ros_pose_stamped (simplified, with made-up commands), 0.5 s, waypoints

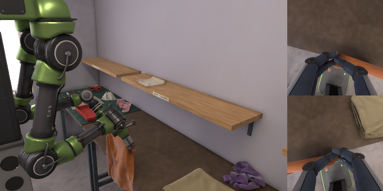R 407 -120 980, 43 -7 -90, -17 -98 0, 0, tips 0 -4 142, 12 1 143, -12 7 145. L 408 127 979, 42 8 -90, 17 -99 0, 0, tips 0 5 143, 12 -4 145, -12 -5 145. Base. Camera -99 -994 1607, 53 78 -33, 83 -56 0
right_pose: {position: {x: 0.4069, y: -0.1198, z: 0.9802}, orientation: {x: 0.971, y: -0.086, z: 0.221, w: 0.019}}
right_gripper: {position: 0.0000}
right_thumb: {thumb_x: 0.0000, thumb_y: -0.0043, thumb_z: 0.1423}
right_index: {index_x: 0.0115, index_y: 0.0011, index_z: 0.1431}
right_middle: {middle_x: -0.0115, middle_y: 0.0069, middle_z: 0.1454}
left_pose: {position: {x: 0.4077, y: 0.1270, z: 0.9791}, orientation: {x: -0.972, y: -0.083, z: -0.219, w: 0.020}}
left_gripper: {position: 0.0000}
left_thumb: {thumb_x: 0.0000, thumb_y: 0.0053, thumb_z: 0.1432}
left_index: {index_x: 0.0115, index_y: -0.0041, index_z: 0.1447}
left_middle: {middle_x: -0.0115, middle_y: -0.0052, middle_z: 0.1453}
base: {forward: 0.0000, left: 0.0000, turn_left: 0.000}

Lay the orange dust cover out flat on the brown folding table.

right_pose: {position: {x: 0.5737, y: -0.1210, z: 0.8506}, orientation: {x: 0.942, y: -0.084, z: 0.325, w: 0.028}}
right_thumb: {thumb_x: 0.0000, thumb_y: 0.0124, thumb_z: 0.1325}
right_index: {index_x: 0.0115, index_y: -0.0081, index_z: 0.1377}
right_middle: {middle_x: -0.0115, middle_y: -0.0098, middle_z: 0.1374}
left_pose: {position: {x: 0.5733, y: 0.1270, z: 0.8499}, orientation: {x: -0.942, y: -0.079, z: -0.325, w: 0.028}}
left_thumb: {thumb_x: 0.0000, thumb_y: -0.0133, thumb_z: 0.1325}
left_index: {index_x: 0.0115, index_y: 0.0102, index_z: 0.1372}
left_middle: {middle_x: -0.0115, middle_y: 0.0104, middle_z: 0.1373}
base: {forward: 0.0000, left: 0.0001, turn_left: 0.000}
